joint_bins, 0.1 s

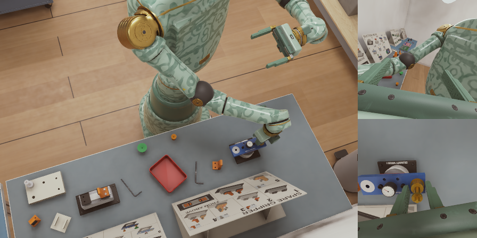R joints 48 -13 -27 47 50 -115 80, 526 -28 970, 0 0 -100, 23 97 0, 33. L joints 39 40 -32 114 -71 84 -78, 326 65 1300, -37 -93 -7, -93 36 9, 110. Torso joints 495. Base. Camera 585 -659 2288, -25 31 -92, 69 72 5

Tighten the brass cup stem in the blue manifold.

129 130 122 128 133 130 88 78 128 128 128 128 128 128 128 255 128 128 128 128
